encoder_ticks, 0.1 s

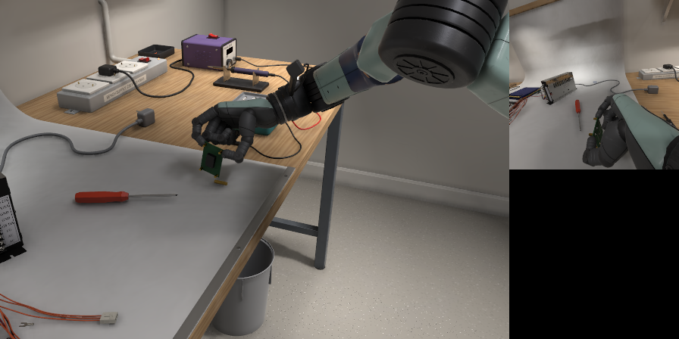R joints 113 -63 119 95 -48 -81 116, 492 444 73, -33 69 -65, 79 58 21, 22, tips 15 21 106, 17 72 108, 6 44 67, -10 42 60, -22 40 54. Camera -218 692 448, 80 -37 -48, -42 -91 2
3333,1326,3397,3130,1499,1131,3371,22,15,21,106,17,72,108,6,44,67,-10,42,60,-22,40,54

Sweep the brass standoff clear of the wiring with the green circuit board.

3224,1319,3343,3202,1636,1254,3195,18,15,23,105,18,67,106,6,44,67,-10,42,60,-21,40,54
